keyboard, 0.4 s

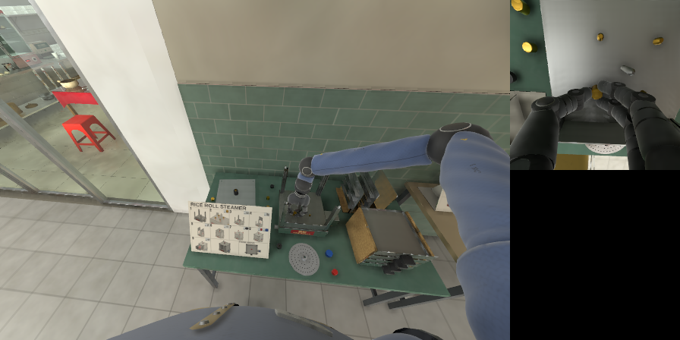R 228 883 519, 0 100 0, 99 0 -10, 6, tips 0 -16 176, 15 13 177, -15 13 177. Base. Camera 979, 0 71 70, 100 0 0

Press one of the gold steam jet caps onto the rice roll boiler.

> r8 w3 thumb 0 -17 7 index 0 14 5 middle 0 12 4
